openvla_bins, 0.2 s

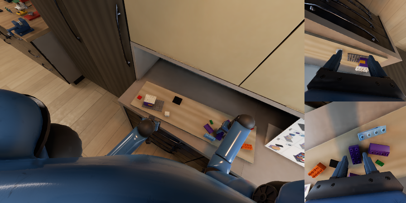R 458 213 785, 0 51 86, -77 -55 33, 45. L 2 129 771, 14 3 99, -96 -24 14, 77. Base. Camera 1596, 0 -51 -86

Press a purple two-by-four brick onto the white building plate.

128 133 138 128 126 124 123 128 128 128 128 128 128 210 128 128 128
